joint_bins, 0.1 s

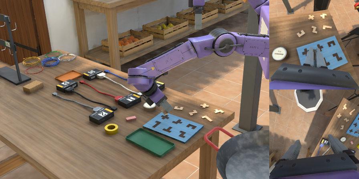R joints 144 10 67 83 109 109 -154, 424 19 308, 0 0 -100, 0 100 0, 94. L joints 111 19 -10 41 59 -131 57, 534 393 72, -48 -35 -80, -53 84 -4, 11. Torso joints 628. Camera 407 1667 809, 18 -87 -45, -98 -17 -6

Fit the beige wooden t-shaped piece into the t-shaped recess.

128 128 128 128 128 128 128 255 125 135 129 123 133 126 138 19 128
